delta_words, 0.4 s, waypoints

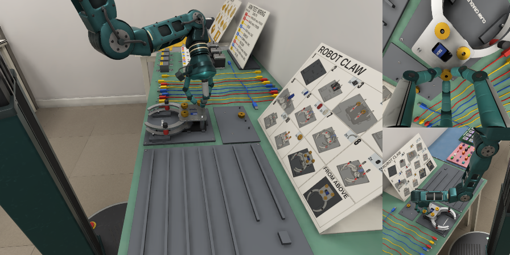R 25 377 682, 1 100 0, -28 0 96, 23, tips 0 -20 151, 17 10 152, -17 10 152. Base. Camera 446, -1 58 81, 100 2 0

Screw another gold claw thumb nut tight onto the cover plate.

R near 1 ccw 10 open 1t500499500i500499499m500500500 B500500500
